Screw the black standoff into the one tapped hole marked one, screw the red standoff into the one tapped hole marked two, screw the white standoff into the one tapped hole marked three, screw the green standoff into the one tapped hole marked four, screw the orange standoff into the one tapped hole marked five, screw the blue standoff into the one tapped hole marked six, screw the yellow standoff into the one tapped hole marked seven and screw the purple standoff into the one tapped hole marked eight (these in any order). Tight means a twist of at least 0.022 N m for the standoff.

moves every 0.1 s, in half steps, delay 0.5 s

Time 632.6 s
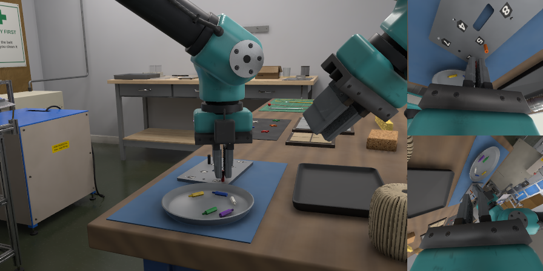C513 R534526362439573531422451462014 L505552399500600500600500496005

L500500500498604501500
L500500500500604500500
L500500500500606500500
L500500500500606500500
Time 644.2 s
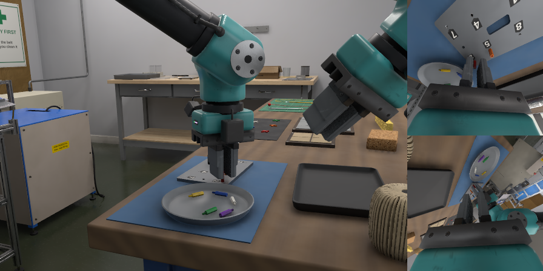C513 R534526362439573531422451462014 L505552399500600500589500547012

L500500500
L500500500500500500496
hold
hold
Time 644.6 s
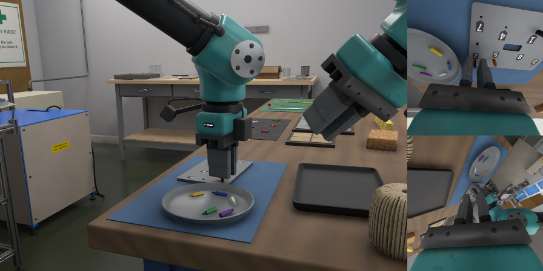C513 R534526362439573531422451462014 L505552399500600500549500587012

L500500500500500500497
hold
hold
hold
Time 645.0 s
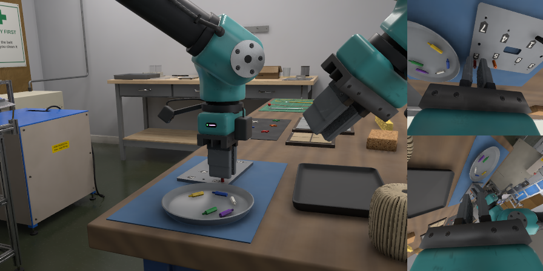C513 R534526362439573531422451462014 L505552399500600500541500591012

hold
L500502500500518500500
L500502500500538500500
L500502500500558500500
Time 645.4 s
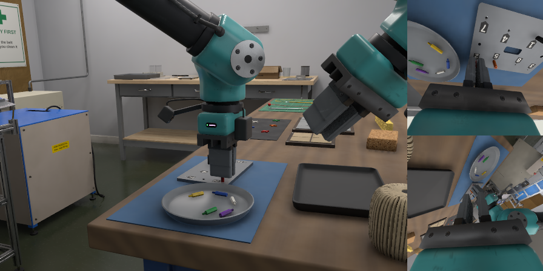C513 R534526362439573531422451462014 L505552399500600500541500591005

L500502500500574500500
L500502500500582500500
L500502500500584500500
L500502500500584500500
L500502500500582500500
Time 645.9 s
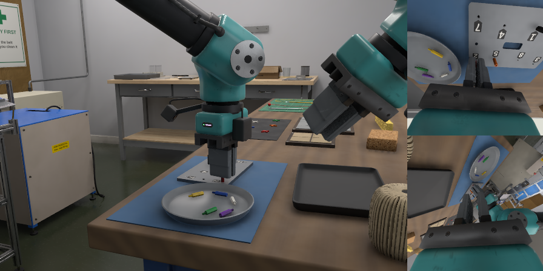C513 R534526362439573531422451462014 L505552399500600500557500582004

L500502500498582501500
L501502502498580501500
L500502500500564500500
L500502500500548500500
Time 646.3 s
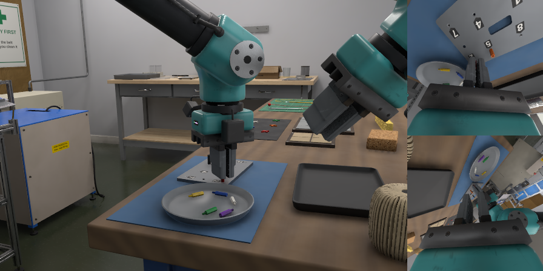C513 R534526362439573531422451462014 L505552399500600501594500533004

L500502500500542500500
L500502500500540500500
L500502500500540500500
L500502500500542500500
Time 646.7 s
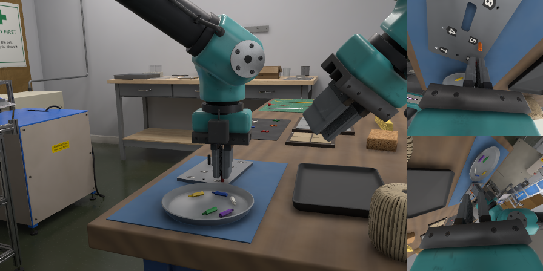C513 R534526362439573531422451462014 L505552399500600500598500479004

L500502500500540500500
L500502500500540500500
L500502500500542500500
L500502500500542500500
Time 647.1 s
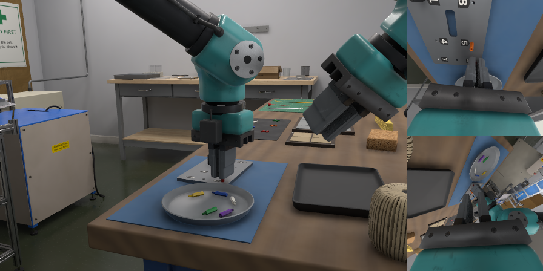C513 R534526362439573531422451462014 L505552399500600500583500444004

L500502500500540500500
L500502500500540500500
L500502500500540500500
L500502500500540500500
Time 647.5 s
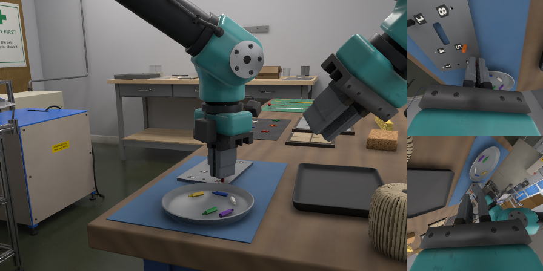C513 R534526362439573531422451462014 L505552399500600500565500424004

L500502500498540501500
L500502500498540501500
L500502500500542500500
L500502500500542500500
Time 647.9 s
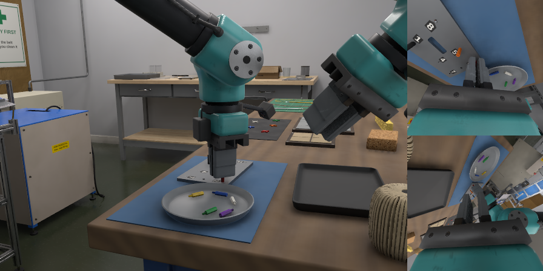C513 R534526362439573531422451462014 L505552399500600501534501406004

L502502499500540500500
L502502499500540500500
L500502500500542500500
L500500500500494500500
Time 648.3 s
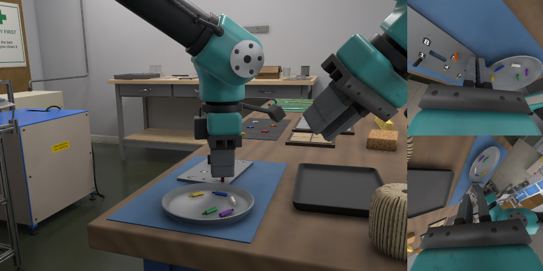C513 R534526362439573531422451462014 L505552399500600500508500400004

hold
hold
hold
hold
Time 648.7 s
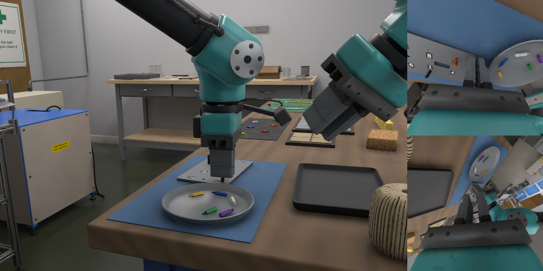C513 R534526362439573531422451462014 L505552399500600500477500403004

L500502500500510500500
L500502500500518500500
L500502500500520500500
L500502500500520500500
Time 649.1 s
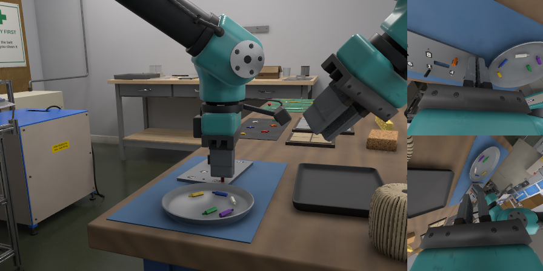C513 R534526362439573531422451462014 L505552399500600500479500402004

L500502500500512500500
hold
L500502500500502500500
hold
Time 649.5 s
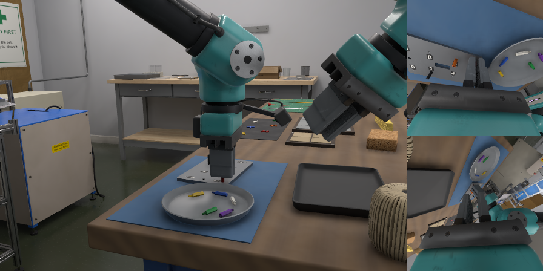C513 R534526362439573531422451462014 L505552399500600500473500404004

hold
L500502500500506500500
L500502500500512500500
L500502500500514500500
L500502500500514500504
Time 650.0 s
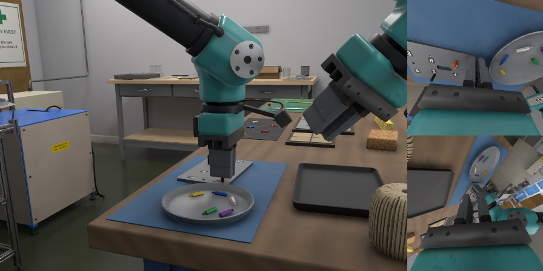C513 R534526362439573531422451462014 L505552399500600500464500407005

hold
hold
hold
hold
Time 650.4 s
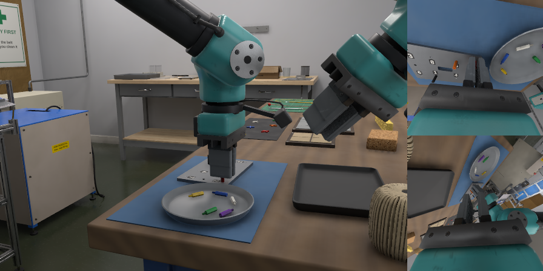C513 R534526362439573531422451462014 L505552399500600500460500408005

L500502500500500500510
L500502500500500500508
hold
hold
L500494500
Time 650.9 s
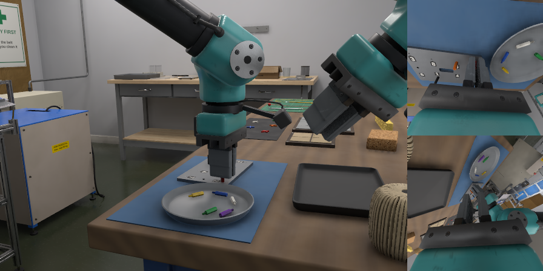C513 R534526362439573531422451462014 L505552399500600500455500411005

L500484500
L500474500
L500466500499498498500
R498500501501496497500 L498468501499490496500
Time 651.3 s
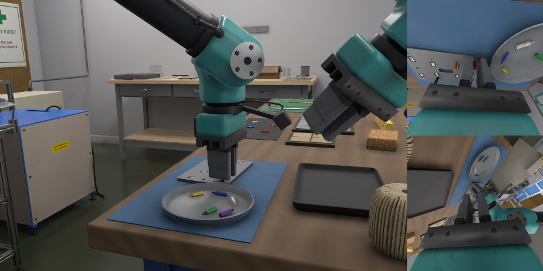C513 R534526362439573531422451462014 L505553399500600500455500411013

R494502500504492494500 L495476504498478490500
R484506502506482489500 L490484506495464482509
R475510503512468480500 L486484508491448478500
R464514505516452475500 L482482509487436473500
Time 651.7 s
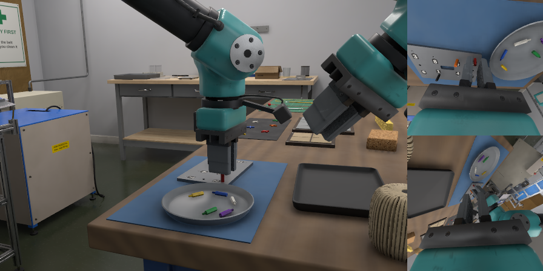C513 R534526362439573531422451462014 L505549399500600500455500411013

R455516506521440471500 L480482510482430470500
R449518507522430468500 L478480510477426468500
R448518505520422469500 L478478510473426468500
R446518506517420472500 L478478510466430468500
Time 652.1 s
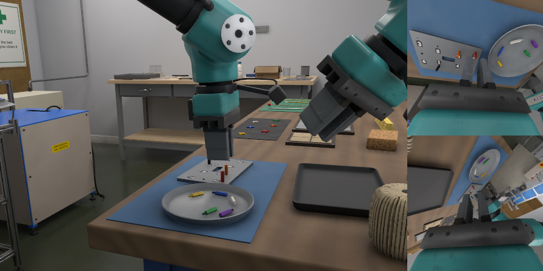C513 R533527362440575529422455455014 L504544400508600499469502405013

R445520506517418476500 L478478510462432468500
R447520507514418480500 L481478512459436471500
R447520507512416482500 L480478510458442473500
R451526506508420488500 L484482508464456478500
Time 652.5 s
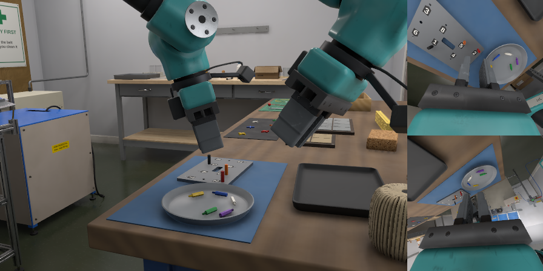C513 R525530363446582518439476425014 L500541401528596497514493401022

R453538505505426492500 L488486507472468483500
R461546504504436494500 L493492505479480489500
R471546503501452497500 L496496501489490494500
R484542502499470498500
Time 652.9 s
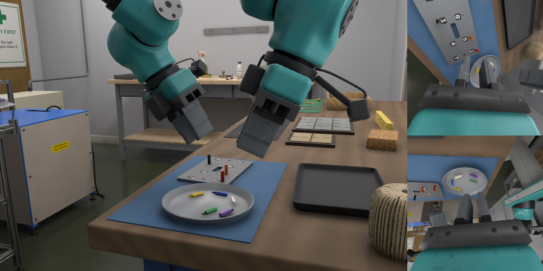C513 R513534364458591499492496400014 L496536403553585494556461427022

R490540502499486498500
R498528501500496500500
R500516500
hold
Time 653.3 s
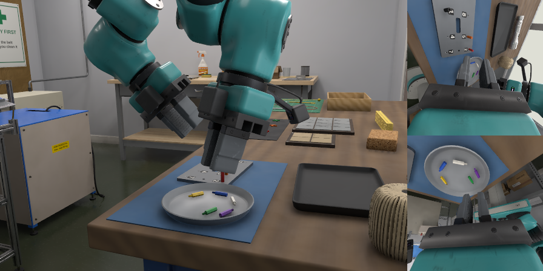C513 R502542366472594483554500416014 L492532405568573493566435462022

hold
hold
hold
hold
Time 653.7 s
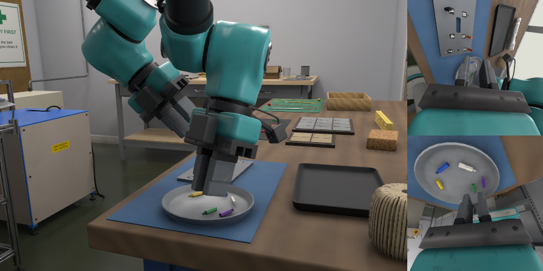C513 R499549366476595478565499424014 L492532405569572493566434463022

hold
R499502498
R497504497
R497506497
R494508496
R494508496
R493508494
R493508494
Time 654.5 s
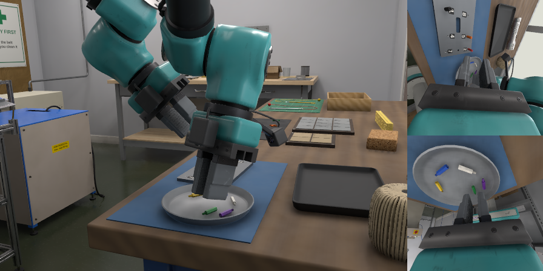C513 R499551366475594478565500424014 L492532405568573493566434463022

R494508496
R497508497
R497506497
R497504497
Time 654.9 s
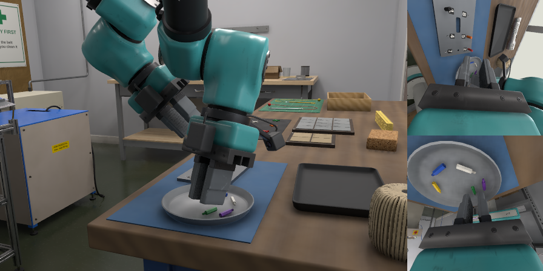C513 R498552365475594478565500424014 L492532405568573493566434463022

R497504497
R499504498
R499504498
hold
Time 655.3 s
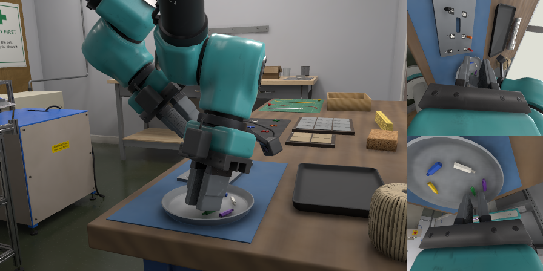C513 R497554364475594478565500424014 L492532405568573493566434463022

R500502500
R500502500
R500504500
hold
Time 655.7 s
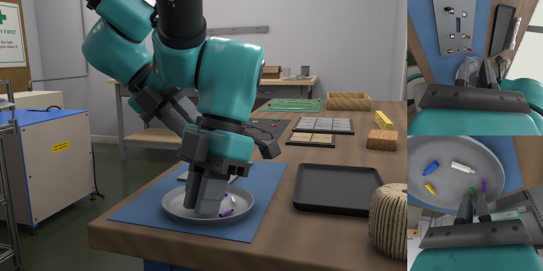C513 R496555364475594478565500424014 L492532405568573493566434463022

R500500500
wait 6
R498500501500498500486
hold
R500500500
hold
hold
hold
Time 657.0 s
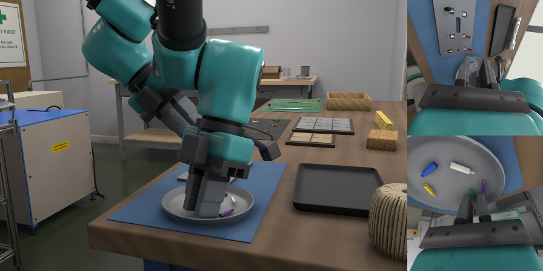C513 R496555364475594478565500424014 L492532405568573493566434463022

R500490500
R500478500500502500500
R500466500499508498500
R501462502497516499500
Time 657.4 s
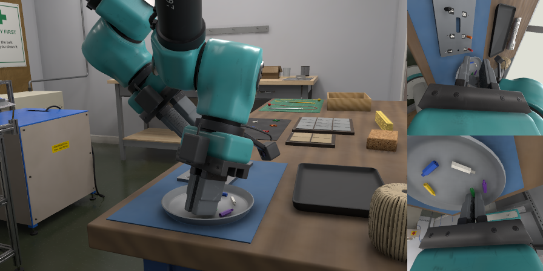C513 R496555364476594478566500425005 L492532405568573493566434463022

R503464507495532498500
R502474512492550497500
R503486514489566494500
R506494517485578495500
R507500519483584496500
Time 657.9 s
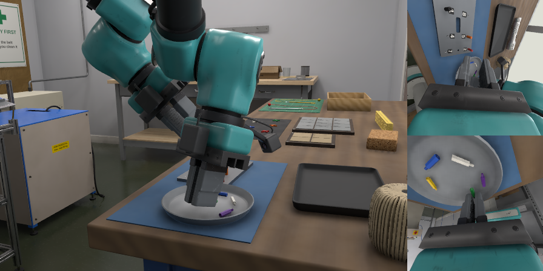C513 R496551364475595479564499423005 L492532405568573493566434463022

R507500519482586498500
R508498521480588499500
R508500521477588502500
R506500521475588503500
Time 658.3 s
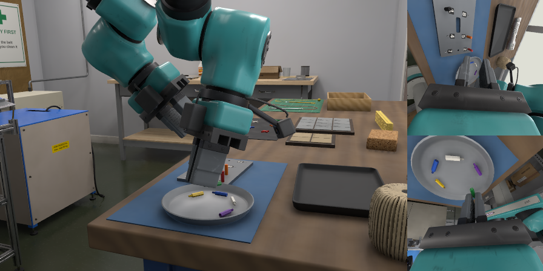C513 R497546365472594482539494408005 L492532405568573493566434463022

R507498519476588505500
R509498518474588506500
R509498518473586508500
R506498521472586511500
